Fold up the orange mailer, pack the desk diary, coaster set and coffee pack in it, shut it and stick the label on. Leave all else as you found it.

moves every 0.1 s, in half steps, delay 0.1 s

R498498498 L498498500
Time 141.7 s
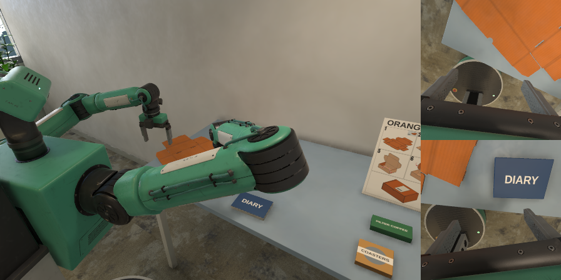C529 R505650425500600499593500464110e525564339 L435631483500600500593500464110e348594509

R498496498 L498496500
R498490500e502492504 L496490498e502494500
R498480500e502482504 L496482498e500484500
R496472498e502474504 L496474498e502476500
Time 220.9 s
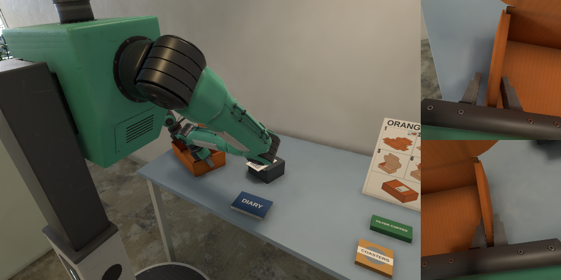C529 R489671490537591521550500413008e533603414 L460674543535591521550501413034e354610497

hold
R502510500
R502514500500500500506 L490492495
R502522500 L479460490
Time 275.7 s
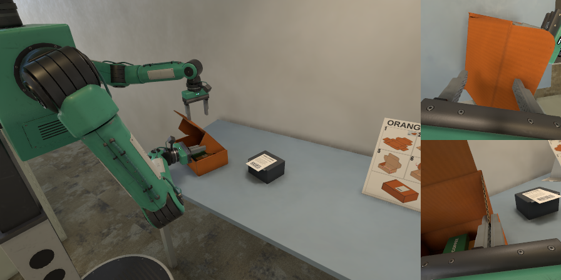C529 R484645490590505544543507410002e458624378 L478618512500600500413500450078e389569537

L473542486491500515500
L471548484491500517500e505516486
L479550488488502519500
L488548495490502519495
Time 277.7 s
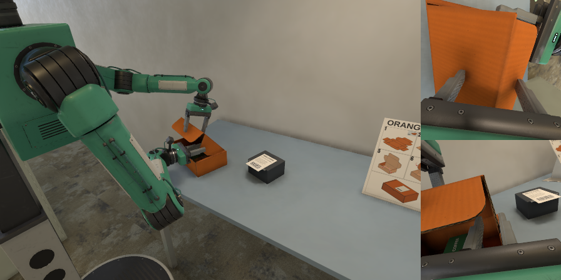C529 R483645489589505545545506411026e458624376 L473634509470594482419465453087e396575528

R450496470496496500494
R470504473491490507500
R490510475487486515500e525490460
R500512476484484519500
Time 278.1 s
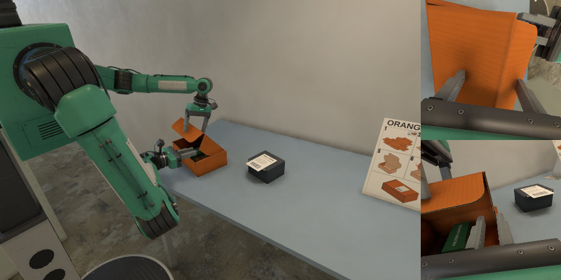C529 R473646482586511550550502413020e456625369 L473634509470594482419465453087e396575528

R504512480482484521480
R507514489480486526500
R508516495475488534500
R512516499471488536500e540482497
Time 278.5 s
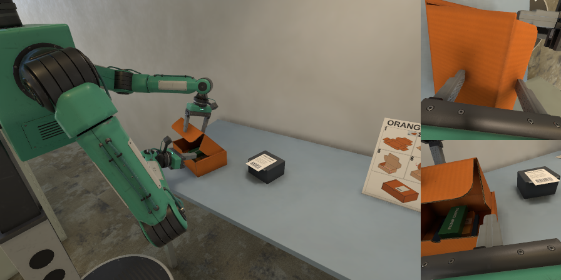C529 R474649478577530556558500419000e462622361 L473634509470594483419465453087e396575528

R510514501473488534500e544480506
R506508499484494523500
hold
hold
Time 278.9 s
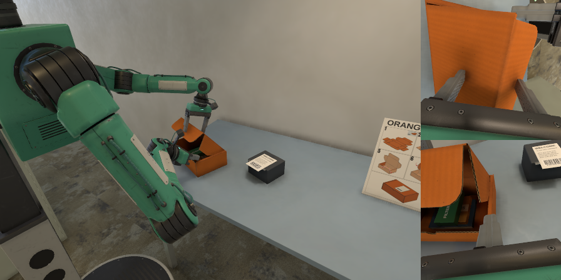C529 R476652478563557553564500423000e469618360 L473634509470594482419465453087e396575528

hold
hold
hold
R496498502
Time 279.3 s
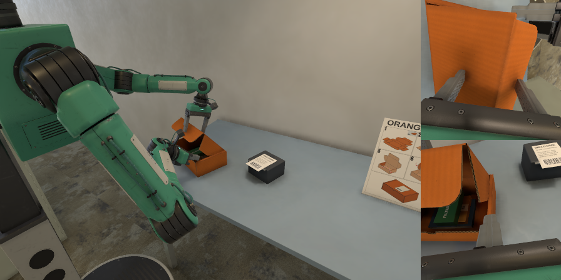C529 R476652478563557553564500423000e470618360 L473634509470594482419465453087e396575528

hold
hold
R498500500
hold
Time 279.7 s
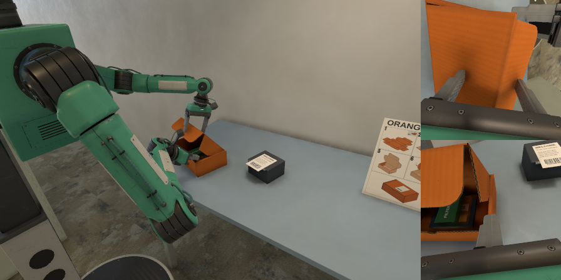C529 R476652478563557553564500423000e469618361 L473634509470594482419465453087e396575528

R500502502
R519516512500498500500
R534530521500496500500
R525534516500496500500
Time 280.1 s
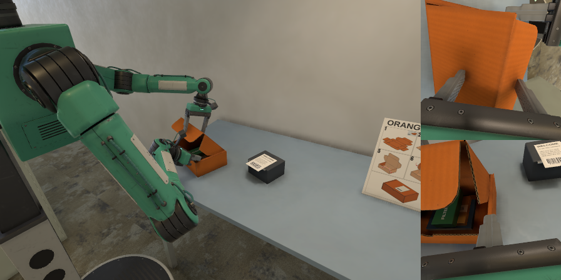C529 R479655480562557554565500424000e470618361 L473634509470594483419465453087e396575528

R507528507 L498500498500500498489
R500524500 L500508496507500485500
L502518498516498473484
L502522502518496471500
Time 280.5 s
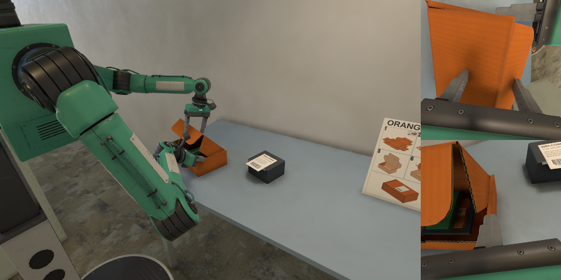C529 R481657482562555556566501425000e470618363 L473635508477596486417473451067e394575529

L502520502516498473500
L502520502514500473500e464510521
L502520502514500473488
L500520502514500475500
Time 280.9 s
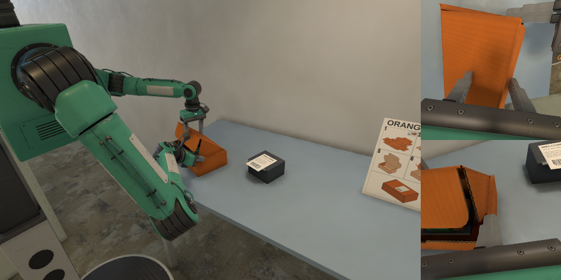C529 R481657482563555556566501425000e470618363 L472639508496600498414496448053e386579534

L500520500514500475500
L502520502516500475500
L500522502516500473496
L498528500517500469500
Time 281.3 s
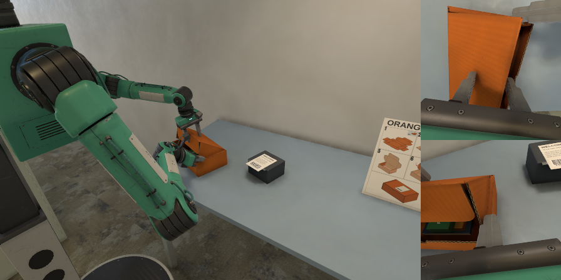C529 R481657482563555556566501425000e470618363 L472643507514599509415517449048e379582536

L494532498519500467505
L490534497518500471500
L490532495514500477500
L492522497507500487500
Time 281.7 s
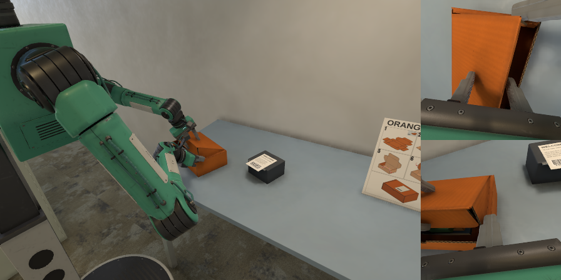C529 R481657482563555556566501425000e470618363 L470649506535591521422541453055e370587537

hold
hold
hold
L479508490493500515540
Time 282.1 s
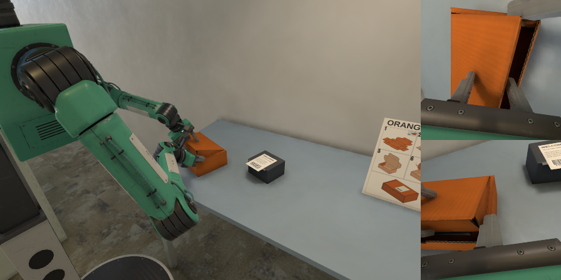C529 R481657482563555556566501425000e470618363 L470651506539589523424545454055e367590537

L462516479484500529500
L464522479484500527500
L473526486488500519500
L481528490493500515500
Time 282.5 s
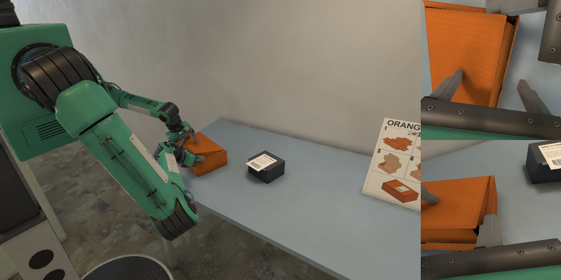C529 R481657482563555556566501425000e470618363 L464654503526595515418530451095e368589536

L485526493495500512500
L490526495
L496526498
L498518500
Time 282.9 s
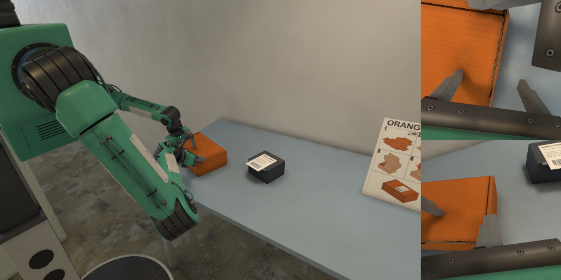C529 R481657482563555556566501425000e470618363 L461660501519598511416522450095e368591535

hold
hold
R507486489490494497530e524488496 L496468504498496504460e503484514
R520452482485488491500e547472486 L493430509498488504460e500472524
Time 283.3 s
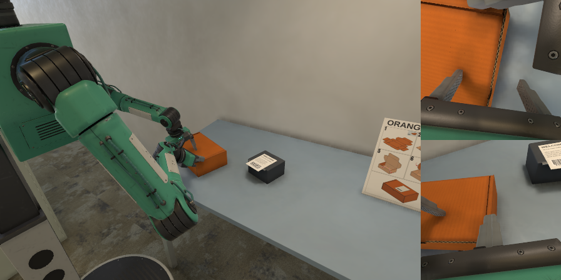C529 R481657482562555556566500425000e470618363 L461660501519597512417522449095e368592534

R542442473480476478500e564452473 L488432519498466498460e493482517
R556460459473464466500e574436456 L480460526500446496460
R562474451471460461500e575426448 L479476532500438496460
R564480451471460461500e569422448 L485480535501436494467
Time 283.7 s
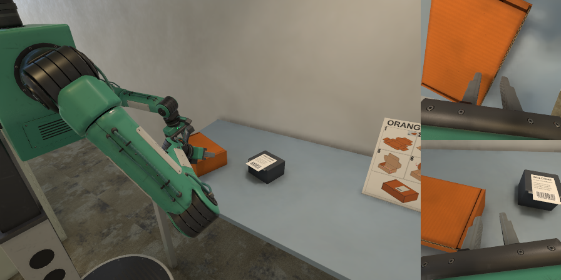C529 R492647475561553559578474443030e483608356 L458649506516597516436523427022e366589538

R566484453471460461500e561420449 L495482540501436494500
R566486453473460462500e552420450 L503484538501436494500
R566488453473460462500e544420452 L511482535502438494500
R566488453471460461500e536422455 L519482532502438494500
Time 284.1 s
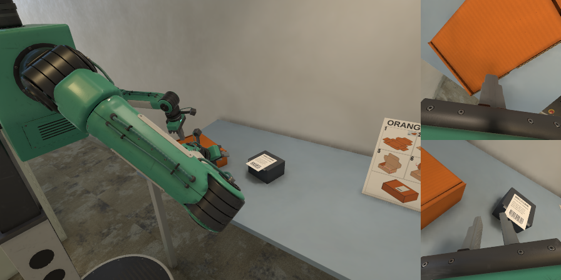C529 R505644466557549566579445473030e497591344 L458645513512597522474525407000e364591537

R564486453471460459500e530424458 L526482528501436494500
R564488451471460459500e523426462 L528484526501436494500
R564488453471462461500 L528486526502438494500
R562486455473460462500 L530486525502438494500
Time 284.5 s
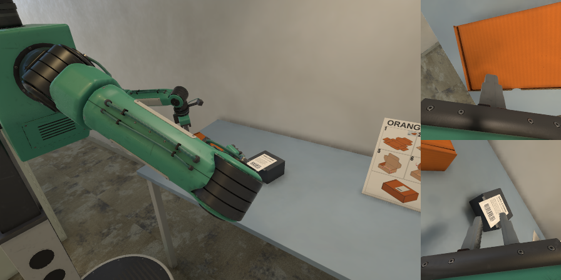C529 R522642454550548572557419514030e504573334 L464641521503596527528525407000e371593532

R564484453473460462500 L532486523501438494500
R562484455473464464500 L532486525501438494500
R538488473484478479500 L530488525502438494500
R509494491 L530488527503436492500
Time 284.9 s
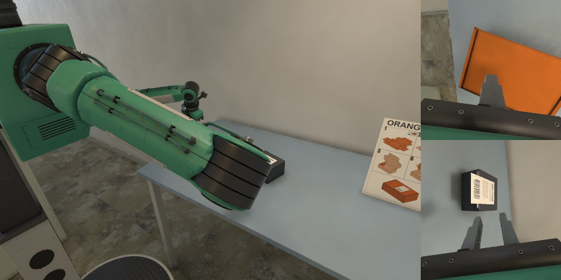C529 R536639444542550576526413543030e505560326 L472638526493596526569523431000e381593525

L530486531501436492500
R496498502500500500500 L526486530501442494500
L515492517502466496500e529482490
L504496504502490498500
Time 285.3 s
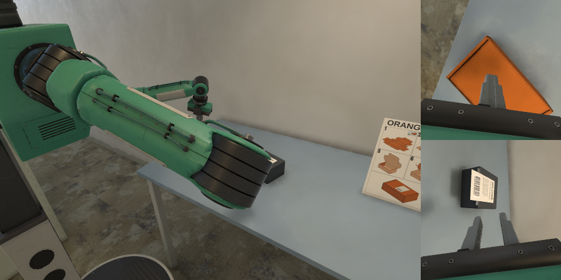C529 R536639444541550576524414544030e506558326 L478636532486597522593520469000e391591519

hold
hold
hold
hold
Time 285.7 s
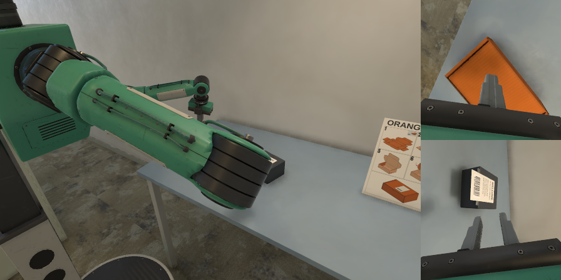C529 R536639444541550576524414544030e506558326 L479636532486597522593520470000e392590519

R491524517513500491500
R481550533525502484500e474594522
R475562534532502483500e463610529
R479560536534502481500e459610539
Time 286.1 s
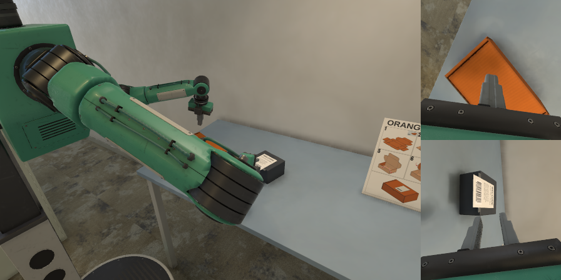C529 R534646449545537581518407533030e503568328 L479636532486597522593520470000e392590519

R483558541532502483500
R496542550523500488500
R511528555513500493500
R518514546
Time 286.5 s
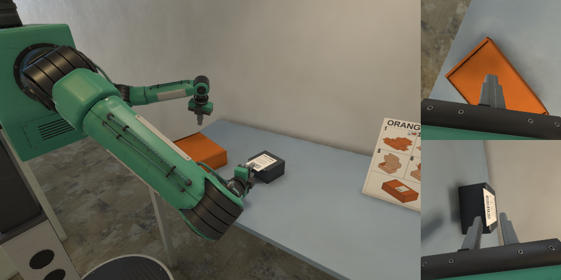C529 R533657459548515586508401513030e495589338 L479636532486597522593520470000e392590519

R514506529500500500470
R507498515
hold
L496498500
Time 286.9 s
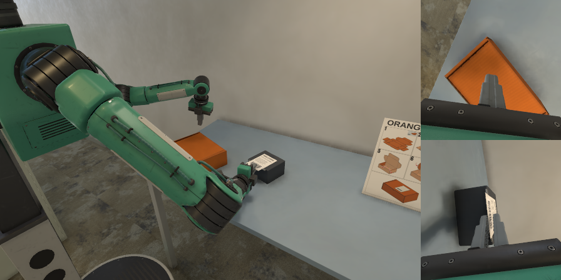C529 R536659465548514586507401512000e495593345 L479636532486597522593520470000e392590519

hold
hold
R484462477502500496500
R469424457504500494500
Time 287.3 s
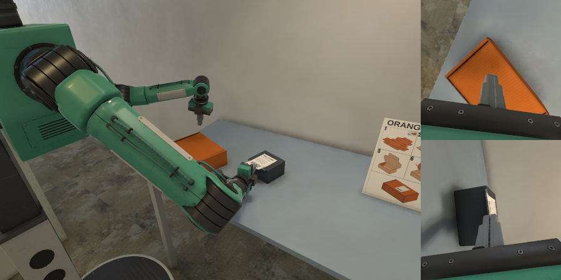C529 R536657464548513587508401511000e495593345 L479636533486597522593520470000e392590519

R456416456
R444424475
R432452516500502502500e499496492
R423480554e494528528
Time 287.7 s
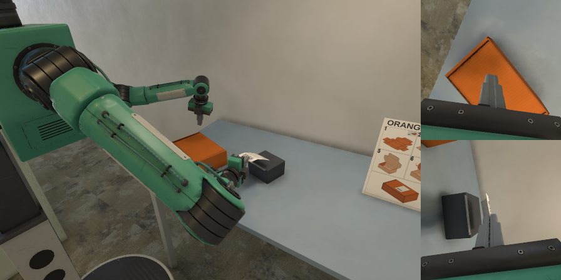C529 R526641457549512586506401510000e496585332 L479636532486597522593520470000e392590519

R418492571500502504500e488548545
R418494571500502504500e484552551
R416496567500502504500e481552555
R418496567500504504500e477552560
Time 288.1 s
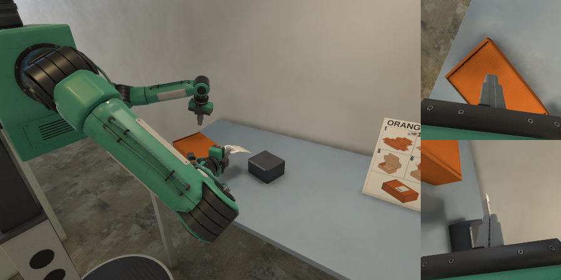C529 R508640472550514585510401510000e493593340 L479636533486597522593520470000e392590519

R420498570500504504500e474552566
R418498569500502504500e472550568
R418500569500502504500e468548570
R420500570498502504500e462546573
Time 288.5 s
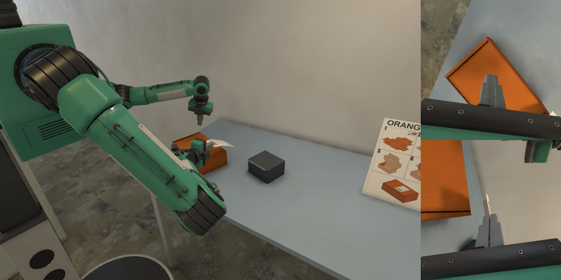C529 R493640486552515584513401510000e487604354 L479636532486597522593520470000e392590519

R420500568498502504500e457544577
R418500567500502504500e455540579
R416502567500504504500e451536580
R423502562
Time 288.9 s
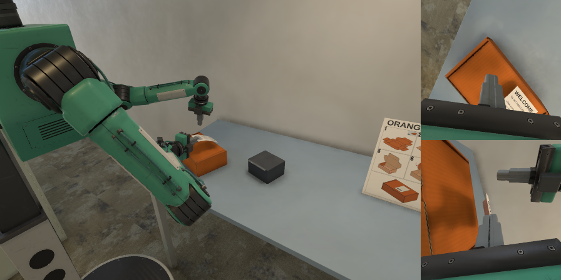C529 R475641501553518583516402511000e478614370 L479636532486597522593520470000e392590519

R453500538500500502500
R483498511500500502500
hold
hold
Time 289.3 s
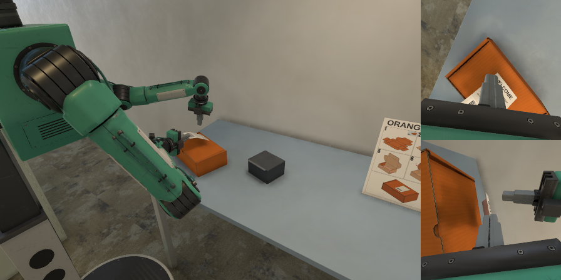C529 R464641510554519582518402511000e471618380 L479636533486597522593520470000e392590519

hold
hold
R498532498 L507516468
R500562496 L513536439
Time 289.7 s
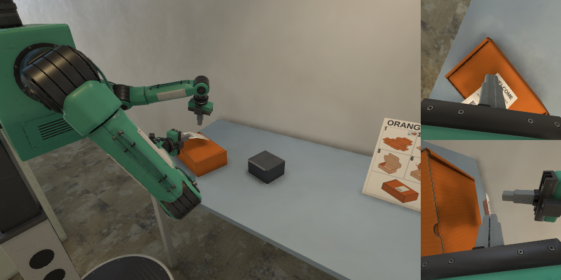C529 R465642510554519582518402511000e471618380 L479636532486597522593520470000e392590519

R500560496 L513552437
R498542498 L512560453
R496522500 L506564474
R498506500 L499558492
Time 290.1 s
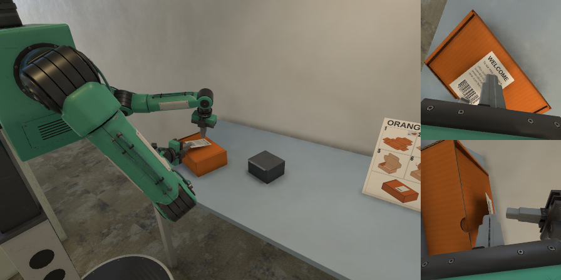C529 R465654509554519582518402511000e467620380 L482649520486597522593520470000e396594511

L496546498
L496530500
L496514500
hold
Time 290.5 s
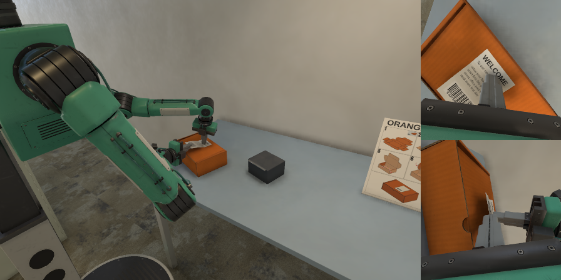C529 R465654509554519582518402511000e467620380 L482656520486597522593520470000e396595507

hold
R496498500500500500512
hold
hold
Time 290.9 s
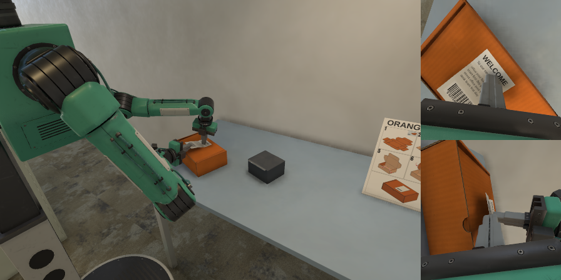C529 R465654509554519582518402511000e467620380 L482656520486597522593520470000e396595507

hold
hold
R500500500
R488498481e505498488
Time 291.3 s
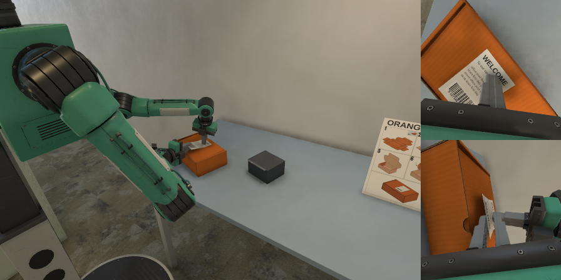C529 R465654509554519582518402511012e467620380 L482656520487597522593520470000e396595507

R465496445e501502460
R452488428500500500518 L496500498
R455476436 L492478495
R462466447 L479470488e483504517
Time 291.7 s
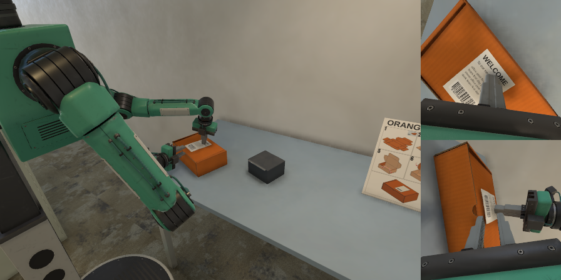C529 R457652498553519582518402511030e467621372 L482656520486597522593520470000e396596507

R464464449 L460478479e464516519
R471472461 L456498476
R485486483 L473516486
L490524495
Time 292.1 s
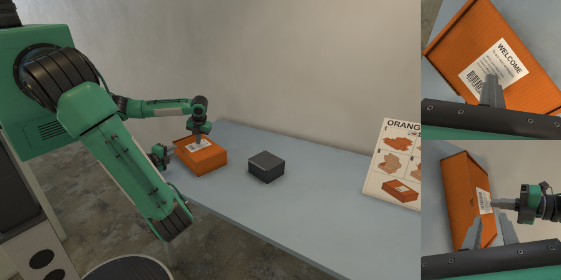C529 R451646488553519582518402511030e466620363 L475653515487597522593520470000e389599511

L496526498
L494508498
L490478495
L479468488
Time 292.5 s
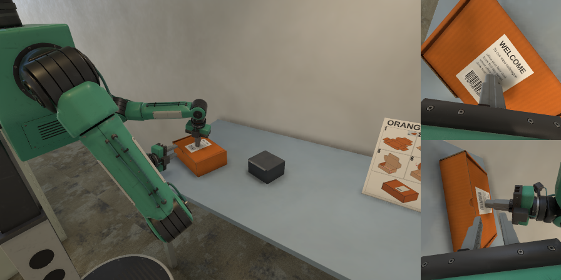C529 R451646489554519582518402511030e466620363 L474656515486597522593520470000e388601510

L462478477
L458500474
L475514486
L490524495
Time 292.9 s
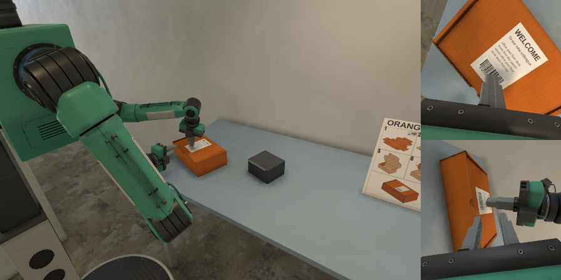C529 R451646489554519582518402511030e466620363 L467654511487597522593520470000e382604511

L496526498
L496520498
hold
hold
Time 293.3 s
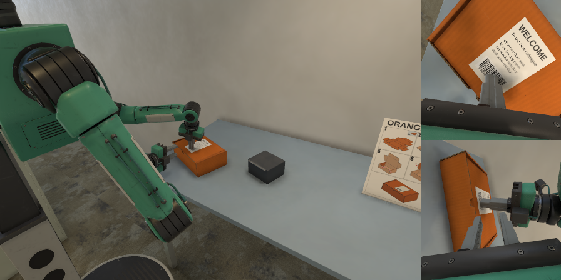C529 R451646489554519582518402511030e466620363 L467657511486597522593520470000e381605510

hold
hold
L496474500e501492512
L494438505500500500540e500484524
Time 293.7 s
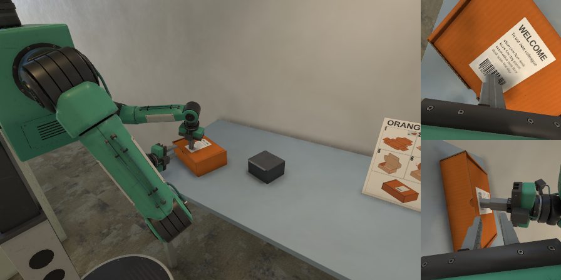C529 R451646489554519582518402511030e466620363 L467657511486597522593520470000e381605510

L490420519500500500540
L483422531500498500540
L481426537500498500523
L483432539500500500500
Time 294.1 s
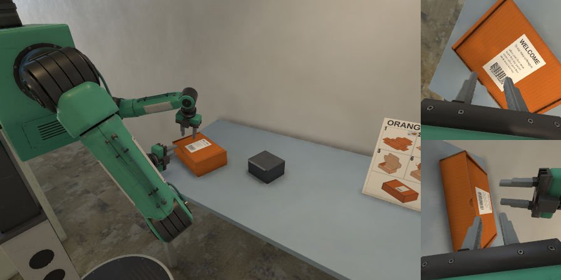C529 R451646489554519582518402511030e466620363 L464640515487597522594520471051e380602516

L490458523
L495486508
hold
hold
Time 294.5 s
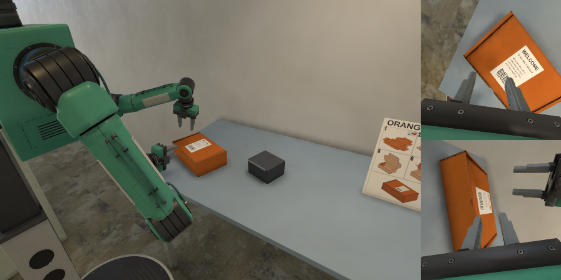C529 R451646489554519582518402511030e466620363 L463633520487597522593520470050e379600520

hold
hold
hold
hold
